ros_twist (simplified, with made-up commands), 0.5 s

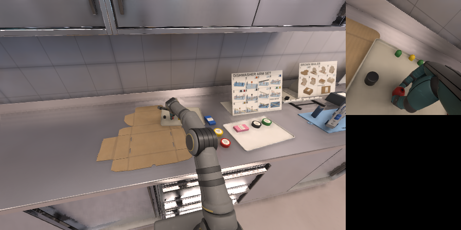R 704 8 16, 10 14 -98, 83 -55 1, 6, tips 13 26 104, 13 53 105, 6 37 58. Base. Camera 25 142 565, 78 -16 -61, -20 -98 0

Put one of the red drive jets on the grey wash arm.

twist: {linear: {x: -0.060, y: -0.098, z: 0.110}, angular: {x: 0.00, y: 0.00, z: 0.00}}
gripper: {position: 0.000}
thumb: {thumb_x: -0.002, thumb_y: -0.015, thumb_z: 0.004}
index: {index_x: -0.001, index_y: 0.011, index_z: 0.003}
middle: {middle_x: 0.000, middle_y: 0.000, middle_z: -0.006}
cmd_vel: {linear: {x: 0.000, y: 0.000}, angular: {z: 0.000}}
